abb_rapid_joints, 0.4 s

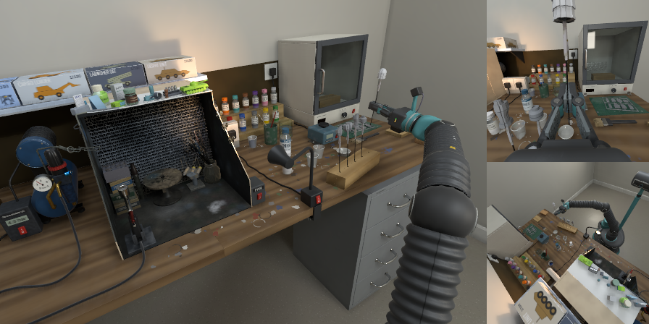R joints 106 23 70 -78 -63 -98, 61 -724 220, 71 -68 16, -69 -72 -1, 0. Torso joints 140. Camera 231 297 520, 27 -84 -46, -96 -27 -8
MoveAbsJ [106.2,23.4,70.2,-77.7,-63.4,-98.4], vmax, fine, tool0;
g_MoveTo 0.0;
Set_torso [140.3];

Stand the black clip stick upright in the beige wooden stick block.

MoveAbsJ [108.4,27.6,72.0,-82.8,-75.2,-101.3], vmax, fine, tool0;
